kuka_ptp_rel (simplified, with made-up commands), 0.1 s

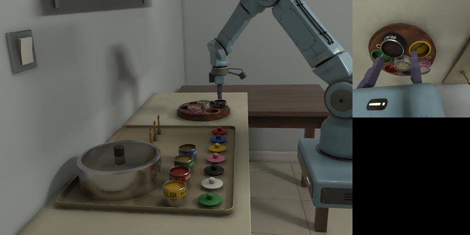R joints 35 35 -7 100 -8 53 -64, 463 -329 87, 1 0 -100, -11 99 0, 63. Torso joints 527. Base. Camera 369 1107 457, 18 -94 -30, -98 -18 -5

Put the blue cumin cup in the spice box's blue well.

PTP_REL {A1 -2.48, A2 -1.19, A3 -0.13, A4 2.41, A5 0.53, A6 -1.46, A7 2.55}
